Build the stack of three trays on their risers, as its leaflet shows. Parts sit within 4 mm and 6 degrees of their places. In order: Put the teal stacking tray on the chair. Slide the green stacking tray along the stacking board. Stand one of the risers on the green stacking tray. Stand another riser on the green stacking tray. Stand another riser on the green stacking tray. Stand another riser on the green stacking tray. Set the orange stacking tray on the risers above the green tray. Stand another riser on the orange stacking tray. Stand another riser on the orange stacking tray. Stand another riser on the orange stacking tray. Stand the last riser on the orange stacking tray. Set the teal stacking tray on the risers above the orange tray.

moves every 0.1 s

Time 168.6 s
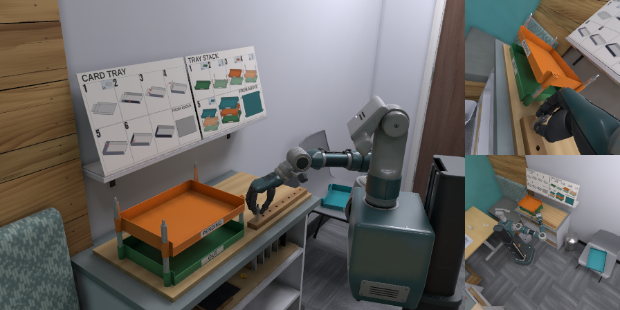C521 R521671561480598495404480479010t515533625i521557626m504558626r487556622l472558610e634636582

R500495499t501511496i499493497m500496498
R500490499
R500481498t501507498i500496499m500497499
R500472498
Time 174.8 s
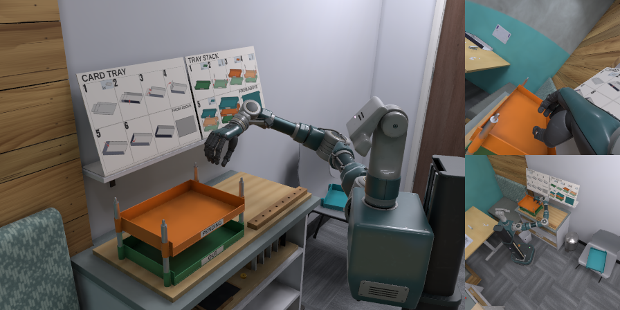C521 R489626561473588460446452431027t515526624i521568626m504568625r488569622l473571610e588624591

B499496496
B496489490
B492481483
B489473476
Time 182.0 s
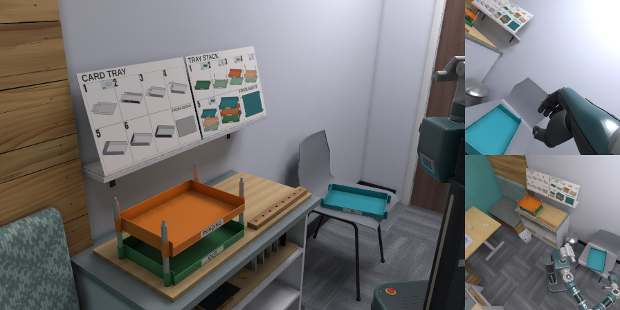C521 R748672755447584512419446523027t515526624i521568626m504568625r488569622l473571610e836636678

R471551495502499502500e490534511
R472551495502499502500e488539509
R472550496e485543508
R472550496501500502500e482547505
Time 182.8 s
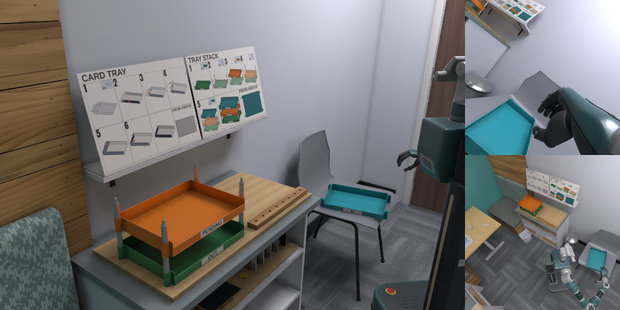C521 R725715753442580514422440519027t515526624i521568626m504568625r488569622l473571610e822670683

R473551496501499502500e470539500
R476552496e469536499
R479553497501500501500e466537495
R485549497501500501500e467534492
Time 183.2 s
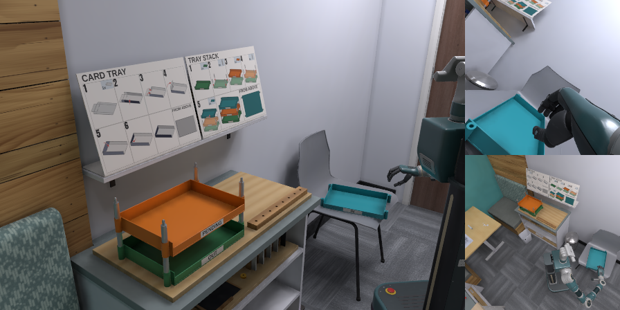C521 R715736752439578514424438518027t515526624i521568626m504568625r488569622l473571610e809686683

R491544498
R496534499
R498524499
R499512499
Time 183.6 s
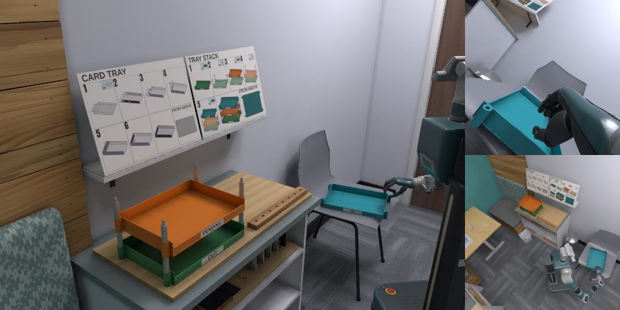C521 R712752751439578515424437518027t515526624i521568626m504568625r488569622l473571610e798695680

hold
hold
hold
R498506498499500498500t500505500i500495500m500496500r500495500l500496500
R497513496498500497500
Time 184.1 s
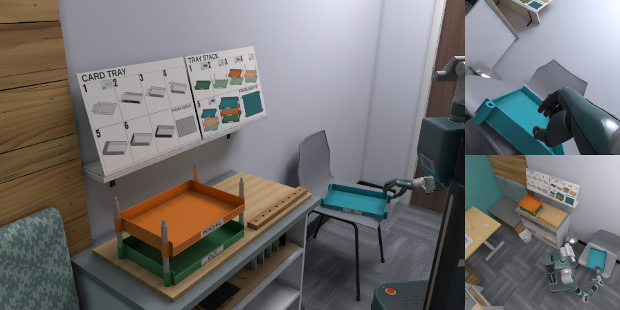C521 R712753751440578514424438518026t515526624i521567626m504568625r488568622l473570610e798695681

R497520497m500496500l500495500
R499524499t500504499i500498499m501500500
R497525500t500509497i500495498m501498499
R495523501t500501500i500499500m501500500
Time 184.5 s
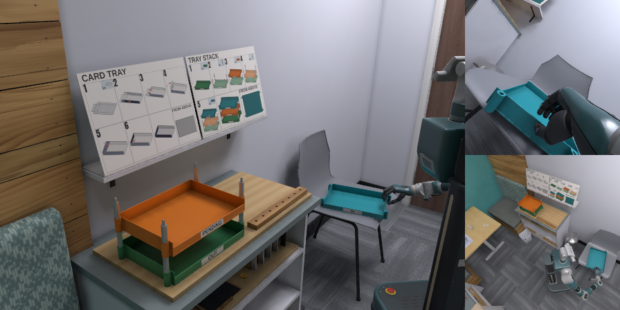C521 R711763751441579513423439519015t515533623i521562625m504564625r488564622l473565610e791699681

R495518502t500504499i500497500m500498500e482504507
R496513501r500495500l500495500
R497507500
Rt499495502i500503501r500501500l500501499
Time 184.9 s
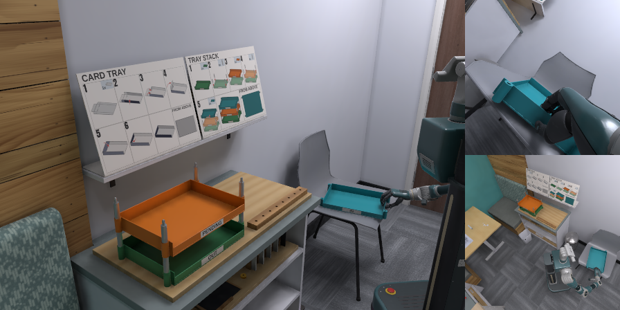C521 R710769751441579513423439519010t515536623i521559625m504563625r488560622l473562610e785700683

Rt499493502r500503500
Rt499493502i500504500
Rt500498501i500501500
R500499500
Rt501507499i500496500m500496500r500495500l500496500
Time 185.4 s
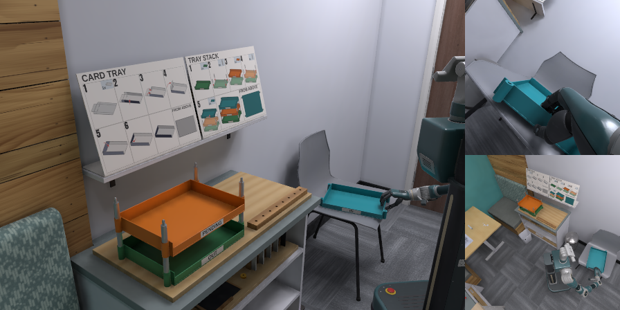C521 R709769751441580513423439519018t514530625i521563625m504563625r488563622l473565609e785700683

Rt501508499i500495500
Ri500495500m500496501r500495500
Rt499500500i500495500m500496500r500494500l500496500
Rt500499500i500500499m500495500r500495500
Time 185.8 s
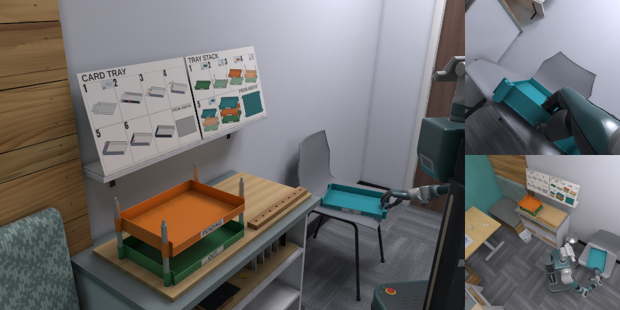C521 R709769752441580513423439519009t515534625i521559626m504558625r488557622l473561609e785700683

Rm500495500r500494500l499496500
Rm500495500l500496500
Rt500503499i500499500m500501500r500498500l500495500
Rt501511497i500495499m500499499
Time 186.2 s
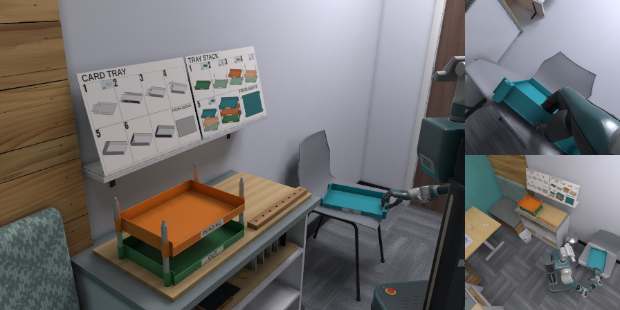C521 R710769752441580513423440519007t515534625i521560625m504553625r488551622l473556609e785700683

Rt502519493i499490497m500498498
Rt502524490i499488495m500495497
Rt502522491i499489496
R499498499i500489496m500496498
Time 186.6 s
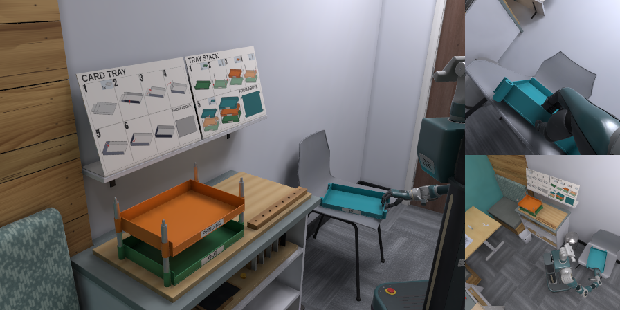C521 R709769751441580513422440519001t516538623i521557624m504552624r488551622l472555609e785700683

R500496499501500501500i500490497l501498499
R500493499501500503500
R500488499502500504500
R499482499
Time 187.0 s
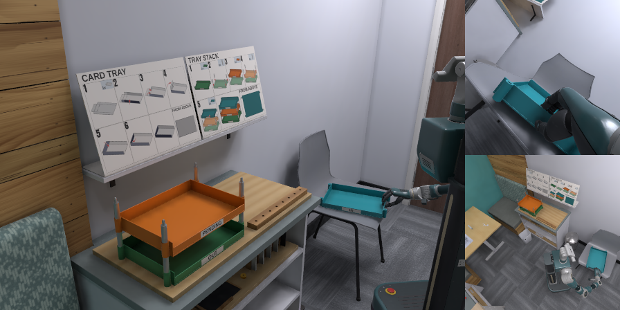C521 R709766751440578514424438518003t516537624i521558625m504552624r488551622l472555609e786700682

R500476500e512499492
R501467500501500503500t501521491i499487495e517496493
R502459500
R504454500
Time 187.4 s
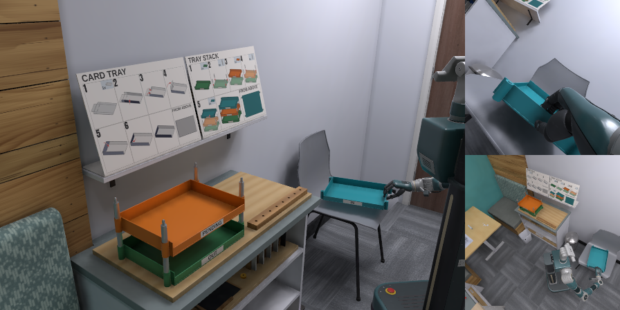C521 R710753752439578514424438518003t516537624i521558625m504552624r488551622l472555609e795697680

R506453500502500503500
R509453500
R511453500501499503500e526480502
R514452501
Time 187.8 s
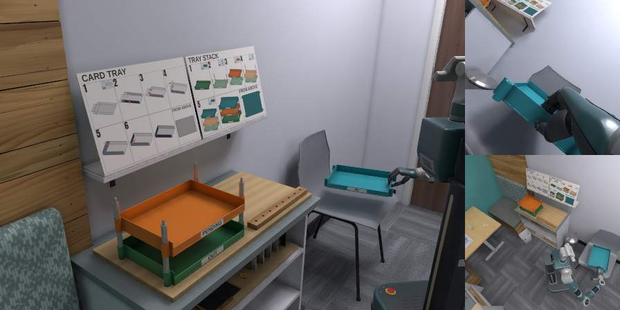C521 R714736752439578515424437518003t516537624i521558625m504552624r488551622l472555609e806690680

R517452501t500521492m500497499
R519453500501499502500
R521454501501498502500
R522454501e521477499
